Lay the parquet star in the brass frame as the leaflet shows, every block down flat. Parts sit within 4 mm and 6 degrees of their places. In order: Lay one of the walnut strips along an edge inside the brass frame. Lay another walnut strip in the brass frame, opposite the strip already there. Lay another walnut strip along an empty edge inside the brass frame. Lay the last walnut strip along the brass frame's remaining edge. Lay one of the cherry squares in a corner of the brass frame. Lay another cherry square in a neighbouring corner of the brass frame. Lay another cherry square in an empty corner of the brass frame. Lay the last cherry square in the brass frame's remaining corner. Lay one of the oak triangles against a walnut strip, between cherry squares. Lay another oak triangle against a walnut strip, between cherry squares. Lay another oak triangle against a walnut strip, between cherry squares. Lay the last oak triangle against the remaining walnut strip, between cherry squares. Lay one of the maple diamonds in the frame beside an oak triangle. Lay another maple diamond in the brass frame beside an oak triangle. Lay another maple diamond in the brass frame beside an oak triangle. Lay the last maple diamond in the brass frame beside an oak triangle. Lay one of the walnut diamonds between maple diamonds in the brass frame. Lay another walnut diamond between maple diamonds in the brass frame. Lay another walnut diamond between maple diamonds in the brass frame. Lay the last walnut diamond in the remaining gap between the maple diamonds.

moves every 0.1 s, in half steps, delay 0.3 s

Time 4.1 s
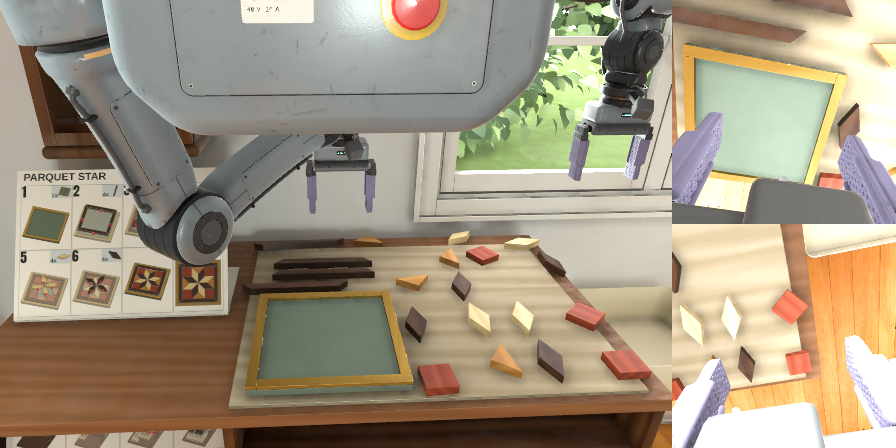C525 R619578460500600500600500505094e641487395 L501594463500600500600500505094e450569394

hold
R492504499500496500500 L494500499
R479508499500492500500 L483500498503500500500
R455516497500484500500 L462500493507500500500
R432526496500474500500 L444498489510500500500
R410534493500464500500e489498548 L426498488511500502500
R392538494500458500500e481504564 L415496487514500502500
R385542494500456500500e470502580 L408494484516500501500
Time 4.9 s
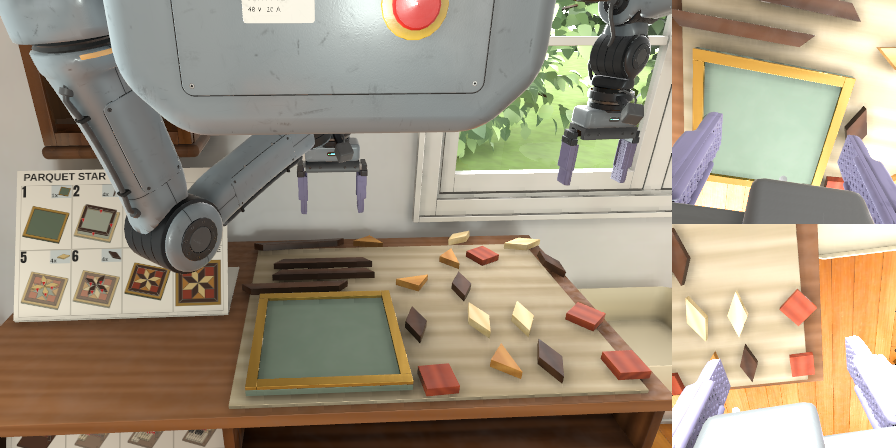C525 R614579460500600500599500512094e641486397 L497594462500600503600500505094e447570391

R385542494501456502500 L406492486516500501500
R387542493500456503500e458516587 L408488484514500502500
R384542493498454501500e446524591 L409486486514500502500
R384542493500454500500e431526595 L409486486516500501500
R384542493501456502500e420528590 L406484486516500501500
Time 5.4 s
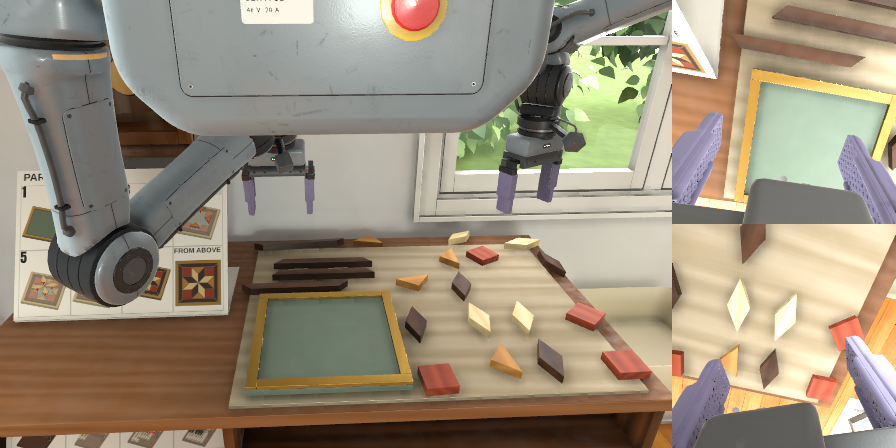C525 R585590459501600500587499549094e634486416 L474593458500599516600500505094e430573378

R387542493500456500500e412530586 L407482483516500501500
R385540494500456500500e403532581 L408478484516500501500
R385542494501456502500e398532570 L409476486516498501500
R387542493501454502500e390532561 L409474486517498502500
R387540493500454500500 L409472486517500502500
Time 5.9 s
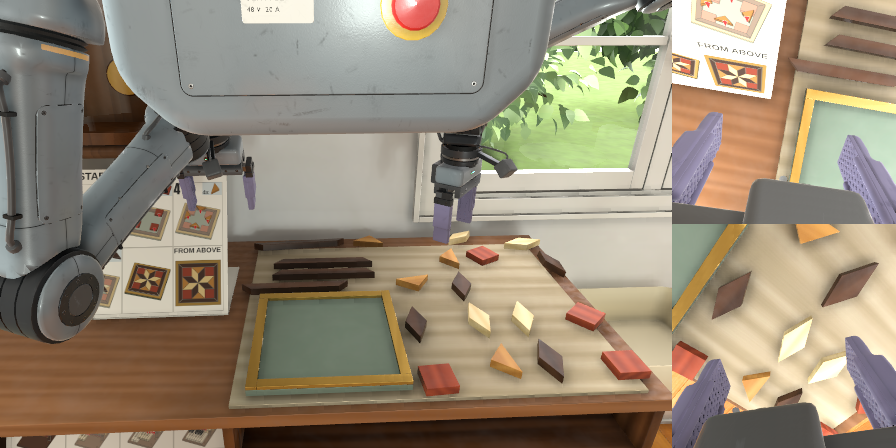C525 R550603456501600500555500584094e614494442 L445588454499595532600499504094e422571358

R387542493500456500500 L408472487514500502500e616494495
R414532495500466500500 L427476493511498502500e527502509
R453516498500482500500 L456484498508498501500e400508503
R476506498501492502500 L476494495504500502500e340500501
R484504499501494502500 L484498492e362490509
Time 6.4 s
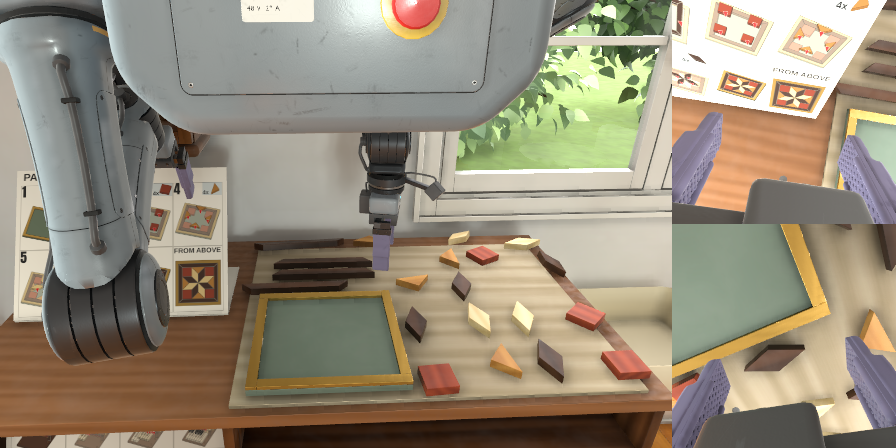C525 R519615454500600500515500599094e582504458 L420580450499589545600499505094e445568346

R486506501500494500500 L485496496502500499500e396488519
R484506499500494500500 L483494498e419488522
R483506498500494500500 L480494497503500500500e433486518
R484506499500494500500 L480494497e446486515
R484506499500494500500 L483494498503500500500e466490511
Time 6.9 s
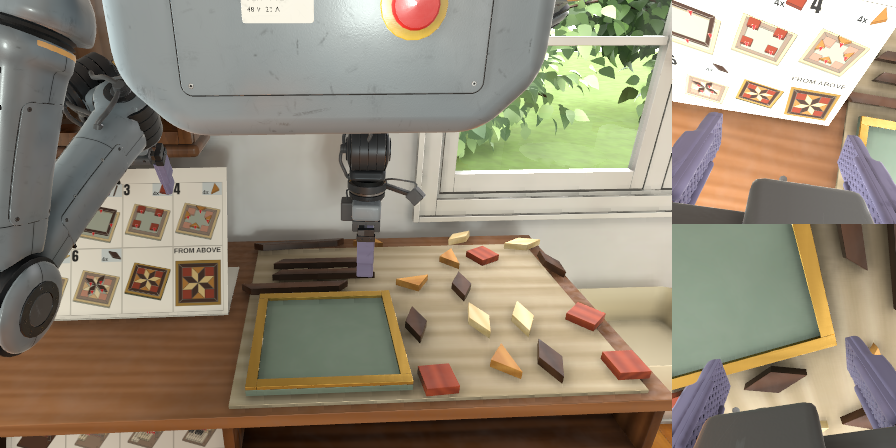C525 R512617454500600500506500600094e574506459 L414578449498587549600500504094e416567349

R484506499500494500500 L483494498e482494506
R482508499500492500500 L471490495503500500500e510504500
R475510497500490500500 L450480493507500500500e544516499
R478508497500492500500 L446478491510498500500e552518503
L460484493e534510505
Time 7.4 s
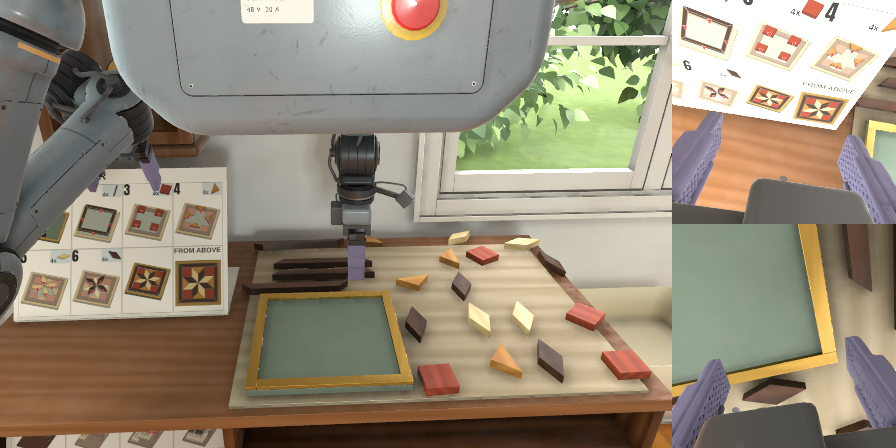C525 R508619454500600500500500600094e569508460 L408576448498586551600500504094e405565353

R498500501 L479490496503500500500
L492496499
hold
hold
hold
